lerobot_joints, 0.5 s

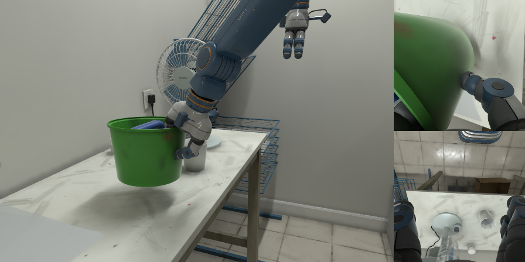R joints -10 23 -9 100 -20 59 -78, 470 -207 347, 0 0 -100, 0 100 0, 115, tips 0 -72 116, 15 70 117, -15 70 117. L joints 6 61 3 76 -58 21 26, 676 189 143, 47 1 -88, -85 26 -45, 0, tips 0 11 114, 15 -9 119, -16 -7 118. Torso joints 262. Camera 363 773 367, 39 -88 -27, -92 -40 -3
{"right_j1.pos": -9.7, "right_j2.pos": 23.4, "right_j3.pos": -8.8, "right_j4.pos": 100.5, "right_j5.pos": -19.5, "right_j6.pos": 58.6, "right_j7.pos": -77.8, "right_grip.pos": 100, "right_thumb_x.pos": 0.0, "right_thumb_y.pos": -71.6, "right_thumb_z.pos": 115.8, "right_index_x.pos": 15.3, "right_index_y.pos": 70.4, "right_index_z.pos": 117.4, "right_middle_x.pos": -15.3, "right_middle_y.pos": 70.4, "right_middle_z.pos": 117.4, "left_j1.pos": 5.5, "left_j2.pos": 61.2, "left_j3.pos": 2.5, "left_j4.pos": 75.9, "left_j5.pos": -57.9, "left_j6.pos": 21.4, "left_j7.pos": 26.2, "left_grip.pos": 0, "left_thumb_x.pos": 0.0, "left_thumb_y.pos": 11.2, "left_thumb_z.pos": 114.1, "left_index_x.pos": 14.6, "left_index_y.pos": -9.4, "left_index_z.pos": 119.5, "left_middle_x.pos": -16.0, "left_middle_y.pos": -7.1, "left_middle_z.pos": 117.9, "t1.pos": 262.1}

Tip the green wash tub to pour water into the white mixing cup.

{"right_j1.pos": -9.8, "right_j2.pos": 23.3, "right_j3.pos": -8.8, "right_j4.pos": 100.6, "right_j5.pos": -19.5, "right_j6.pos": 58.5, "right_j7.pos": -77.8, "right_grip.pos": 100, "right_thumb_x.pos": 0.0, "right_thumb_y.pos": -71.6, "right_thumb_z.pos": 115.8, "right_index_x.pos": 15.3, "right_index_y.pos": 70.4, "right_index_z.pos": 117.4, "right_middle_x.pos": -15.3, "right_middle_y.pos": 70.4, "right_middle_z.pos": 117.4, "left_j1.pos": 8.4, "left_j2.pos": 63.8, "left_j3.pos": 2.2, "left_j4.pos": 74.5, "left_j5.pos": -53.8, "left_j6.pos": 17.7, "left_j7.pos": 32.2, "left_grip.pos": 0, "left_thumb_x.pos": 2.0, "left_thumb_y.pos": 0.9, "left_thumb_z.pos": 108.1, "left_index_x.pos": 15.0, "left_index_y.pos": -0.3, "left_index_z.pos": 114.4, "left_middle_x.pos": -20.0, "left_middle_y.pos": 11.9, "left_middle_z.pos": 102.9, "t1.pos": 262.2}
